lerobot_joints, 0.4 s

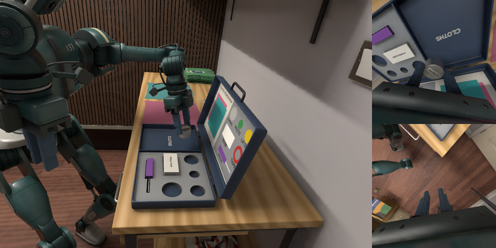R joints 110 51 -88 100 -74 105 -38, 442 -243 218, -1 -1 -100, 100 0 -1, 22. L joints 87 49 -82 112 -103 89 -117, 476 196 96, 26 0 -96, -1 100 0, 46. Torso joints 297. Base. Camera 788 -405 474, -40 79 -47, 87 49 8
{"right_j1.pos": 110.3, "right_j2.pos": 50.5, "right_j3.pos": -88.5, "right_j4.pos": 100.0, "right_j5.pos": -73.9, "right_j6.pos": 105.1, "right_j7.pos": -38.4, "right_grip.pos": 20, "left_j1.pos": 87.1, "left_j2.pos": 49.5, "left_j3.pos": -81.8, "left_j4.pos": 112.4, "left_j5.pos": -103.0, "left_j6.pos": 89.1, "left_j7.pos": -117.5, "left_grip.pos": 42, "t1.pos": 296.8, "forward.pos": 0.0, "left.pos": 0.0, "turn_left.pos": 0.0}

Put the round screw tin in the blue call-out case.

{"right_j1.pos": 110.2, "right_j2.pos": 50.5, "right_j3.pos": -88.5, "right_j4.pos": 99.9, "right_j5.pos": -73.9, "right_j6.pos": 105.1, "right_j7.pos": -38.5, "right_grip.pos": 20, "left_j1.pos": 84.8, "left_j2.pos": 38.0, "left_j3.pos": -83.6, "left_j4.pos": 97.4, "left_j5.pos": -106.4, "left_j6.pos": 84.3, "left_j7.pos": -125.2, "left_grip.pos": 33, "t1.pos": 296.8, "forward.pos": 0.1, "left.pos": 0.0, "turn_left.pos": 0.0}
